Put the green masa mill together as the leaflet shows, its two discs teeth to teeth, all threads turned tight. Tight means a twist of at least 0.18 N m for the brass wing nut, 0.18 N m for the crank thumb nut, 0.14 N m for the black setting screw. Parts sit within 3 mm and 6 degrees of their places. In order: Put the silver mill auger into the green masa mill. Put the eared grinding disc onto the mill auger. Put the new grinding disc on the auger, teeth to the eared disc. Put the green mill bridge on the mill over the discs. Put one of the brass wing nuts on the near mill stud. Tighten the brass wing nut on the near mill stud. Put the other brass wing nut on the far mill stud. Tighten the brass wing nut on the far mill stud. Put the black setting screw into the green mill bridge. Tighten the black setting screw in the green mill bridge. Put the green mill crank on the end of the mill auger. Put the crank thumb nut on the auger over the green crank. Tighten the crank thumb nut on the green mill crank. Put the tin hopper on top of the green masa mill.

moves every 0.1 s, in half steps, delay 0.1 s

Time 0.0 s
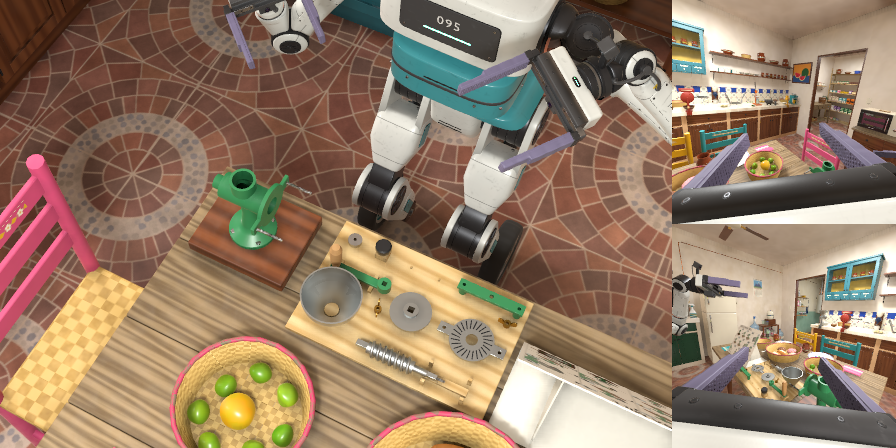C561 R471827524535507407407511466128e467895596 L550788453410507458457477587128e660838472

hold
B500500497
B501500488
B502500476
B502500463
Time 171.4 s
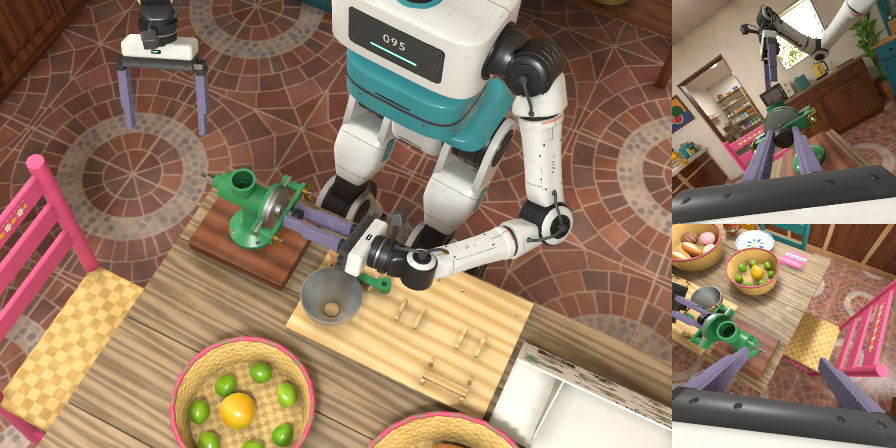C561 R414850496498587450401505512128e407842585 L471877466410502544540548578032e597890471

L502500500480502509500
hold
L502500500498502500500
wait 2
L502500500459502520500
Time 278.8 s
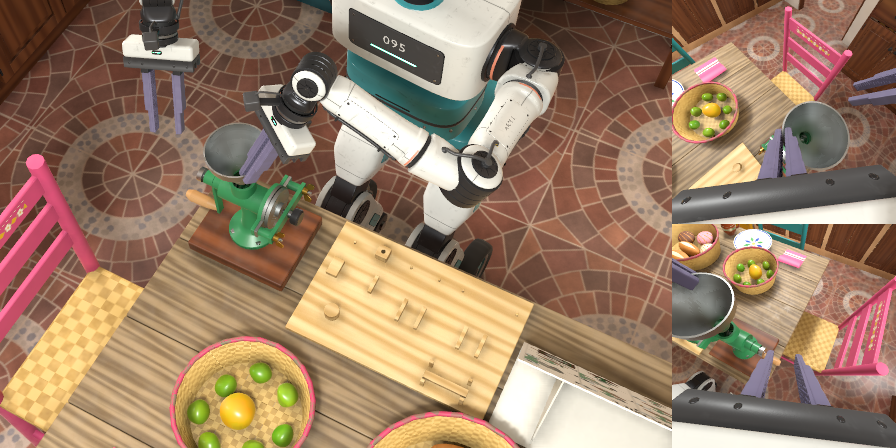C561 R414851496497587450401504513038e407829595 L455841464454588487454489588005e549814447

L500514504
L500512502
hold
hold
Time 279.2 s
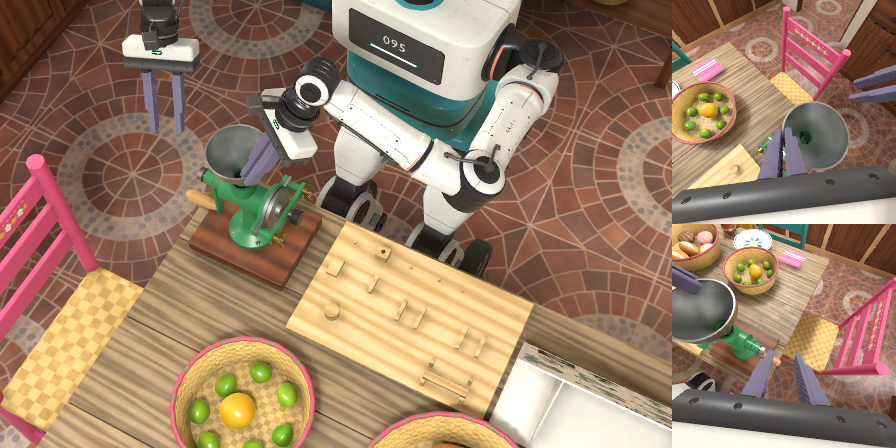C561 R414851496497587450401504513038e407829595 L455843464452587487455488589005e550816446

hold
L500504502
L500506502
hold
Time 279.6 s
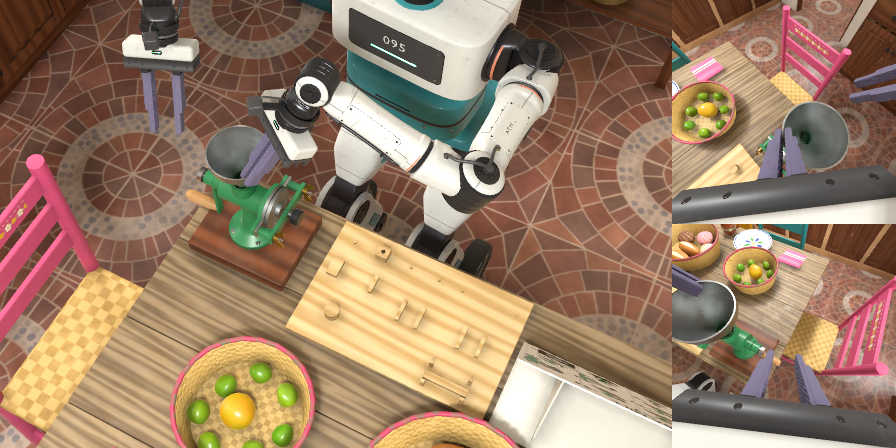C561 R414851496497587450401504513038e407829595 L455844464452587487455488589005e550816446

L500502500
hold
L500502500
L502500500
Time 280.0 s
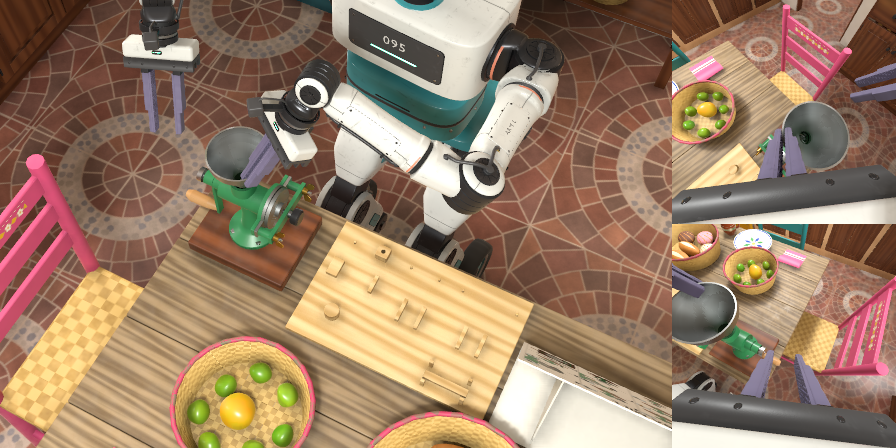C561 R414851496497587450401504513038e407829595 L455845464452587487455488589005e550817446

L502500500
hold
L500502502
hold
L500502500
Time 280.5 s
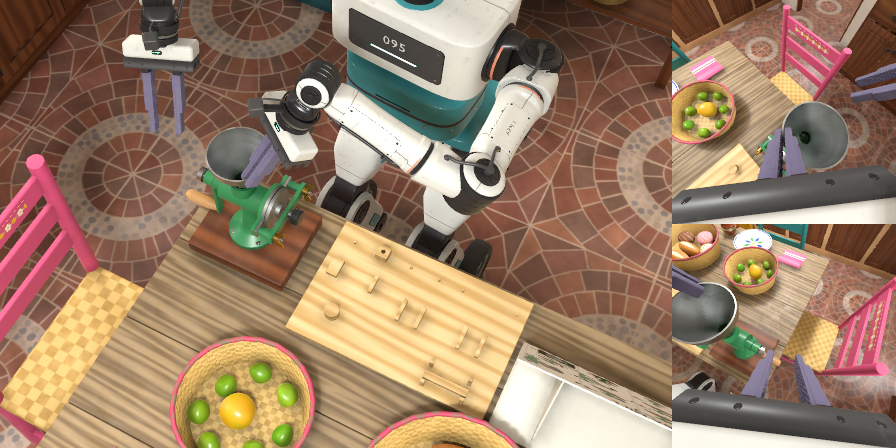C561 R414851496497587450401504513038e407829595 L455845464452587487455488588005e550817446

L500504500
L500506500
hold
hold
